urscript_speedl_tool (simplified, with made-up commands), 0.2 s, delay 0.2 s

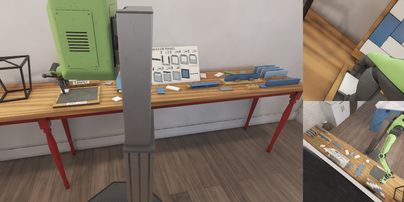R -615 600 1152, 2 100 1, -23 0 97, 46, tips 14 16 124, 24 76 125, 6 76 125, -10 43 56. Base. Camera 628, 1 51 86, 100 -2 0

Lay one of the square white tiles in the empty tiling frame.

speedl(in_tool([0.006, 0.000, -0.005, -0.11, 0.14, -0.13]), a=5)
rq_move(116)
set_thumb([-0.001, -0.016, 0.001])
set_index([0.000, 0.013, 0.001])
set_middle([0.000, 0.014, 0.002])
set_ring([0.000, 0.000, 0.000])
set_base([0.000, 0.000, 0.00])
